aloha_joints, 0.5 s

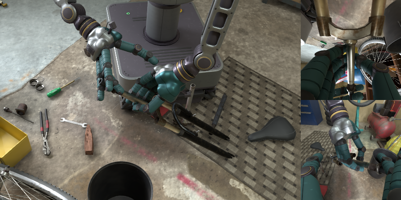R joints 107 100 41 104 -2 18 -61, 484 -233 486, 71 61 -36, 67 -73 7, 196, tips 0 -116 232, 37 161 210, 0 108 236, -37 169 202. L joints -12 101 -12 74 80 33 107, 546 -230 373, -11 -63 -77, 99 -16 -1, 0, tips 0 16 231, 37 -6 233, 0 -7 235, -37 -5 234. Torso joints 20. Camera 1372 -420 1402, -62 18 -76, 20 98 7
[-0.202, 1.761, -0.211, 1.295, 1.399, 0.574, 1.871, 0.00, 0.000, 0.016, 0.231, 0.037, -0.006, 0.233, 0.000, -0.007, 0.235, -0.037, -0.005, 0.234, 1.860, 1.751, 0.719, 1.809, -0.041, 0.318, -1.063, 0.97, 0.000, -0.116, 0.232, 0.037, 0.161, 0.210, 0.000, 0.108, 0.236, -0.037, 0.169, 0.202, 0.020]

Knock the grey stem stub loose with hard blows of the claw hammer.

[-0.192, 1.754, -0.217, 1.304, 1.398, 0.575, 1.864, 0.00, 0.000, -0.001, 0.223, 0.037, -0.002, 0.231, 0.000, 0.005, 0.230, -0.037, 0.004, 0.230, 1.897, 1.733, 0.728, 1.883, -0.070, 0.193, -1.103, 1.00, 0.000, -0.115, 0.232, 0.037, 0.165, 0.206, 0.000, 0.158, 0.210, -0.037, 0.155, 0.213, 0.021]
